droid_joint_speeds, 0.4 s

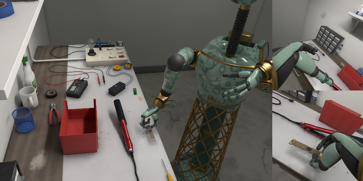R joints 114 -8 -9 138 5 64 57, 356 -211 33, 29 28 -92, 71 -70 0, 7, tips 15 24 91, 15 52 92, 5 36 56. L joints 149 58 74 124 96 49 -55, 381 63 415, 23 -88 -43, -94 -32 15, 81, tips 13 10 103, 18 -89 104, 3 -89 105. Torso joints 659. Camera 1100 151 839, -70 -42 -58, -54 84 5

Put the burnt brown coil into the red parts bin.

[0.01, 0.00, 0.00, 0.00, 0.00, -0.01, 0.00, 0.96, 0.000, 0.000, 0.000, 0.000, 0.000, 0.000, 0.000, 0.003, 0.000, 0.00, 0.00, 0.00, 0.00, 0.00, 0.00, 0.00, 0.00, 0.000, 0.000, 0.000, 0.000, 0.000, 0.000, 0.000, 0.000, 0.000, 0.000]
